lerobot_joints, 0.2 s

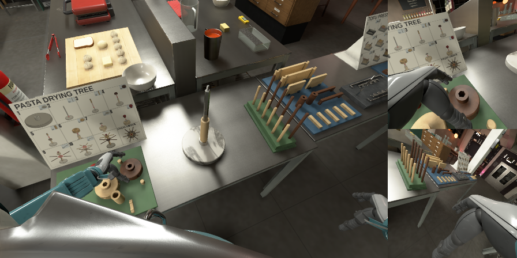R joints 19 80 -68 123 3 -52 114, 329 -378 194, 9 15 -98, 87 -50 0, 96, tips 15 -12 123, 21 106 124, 4 106 125. L joints -24 39 -12 93 -8 -21 94, 322 372 69, 29 -37 -88, -79 -61 0, 96, tips 15 12 123, 21 -105 124, 4 -106 125. Torso joints 521. Base. Camera 88 19 769, 56 16 -81, 27 -96 0
{"right_j1.pos": 18.8, "right_j2.pos": 80.0, "right_j3.pos": -67.5, "right_j4.pos": 122.7, "right_j5.pos": 2.8, "right_j6.pos": -52.4, "right_j7.pos": 113.6, "right_grip.pos": 100, "right_thumb_x.pos": 15.0, "right_thumb_y.pos": -12.0, "right_thumb_z.pos": 123.1, "right_index_x.pos": 21.2, "right_index_y.pos": 105.6, "right_index_z.pos": 124.2, "right_middle_x.pos": 4.1, "right_middle_y.pos": 106.3, "right_middle_z.pos": 125.3, "left_j1.pos": -24.5, "left_j2.pos": 39.3, "left_j3.pos": -12.2, "left_j4.pos": 93.0, "left_j5.pos": -7.9, "left_j6.pos": -21.0, "left_j7.pos": 93.7, "left_grip.pos": 100, "left_thumb_x.pos": 14.6, "left_thumb_y.pos": 11.9, "left_thumb_z.pos": 122.8, "left_index_x.pos": 21.2, "left_index_y.pos": -105.4, "left_index_z.pos": 124.3, "left_middle_x.pos": 4.0, "left_middle_y.pos": -106.1, "left_middle_z.pos": 125.4, "t1.pos": 521.2, "forward.pos": 0.0, "left.pos": 0.0, "turn_left.pos": 0.0}

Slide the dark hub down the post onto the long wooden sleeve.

{"right_j1.pos": 18.7, "right_j2.pos": 80.0, "right_j3.pos": -67.5, "right_j4.pos": 122.7, "right_j5.pos": 2.7, "right_j6.pos": -52.4, "right_j7.pos": 113.7, "right_grip.pos": 100, "right_thumb_x.pos": 15.0, "right_thumb_y.pos": -12.0, "right_thumb_z.pos": 123.1, "right_index_x.pos": 21.2, "right_index_y.pos": 105.6, "right_index_z.pos": 124.3, "right_middle_x.pos": 4.0, "right_middle_y.pos": 106.3, "right_middle_z.pos": 125.3, "left_j1.pos": -21.1, "left_j2.pos": 36.9, "left_j3.pos": -14.1, "left_j4.pos": 88.0, "left_j5.pos": -8.7, "left_j6.pos": -18.5, "left_j7.pos": 92.3, "left_grip.pos": 100, "left_thumb_x.pos": 14.7, "left_thumb_y.pos": 12.0, "left_thumb_z.pos": 122.7, "left_index_x.pos": 21.1, "left_index_y.pos": -105.4, "left_index_z.pos": 124.5, "left_middle_x.pos": 4.1, "left_middle_y.pos": -106.3, "left_middle_z.pos": 125.4, "t1.pos": 521.2, "forward.pos": 0.0, "left.pos": -0.1, "turn_left.pos": 0.0}
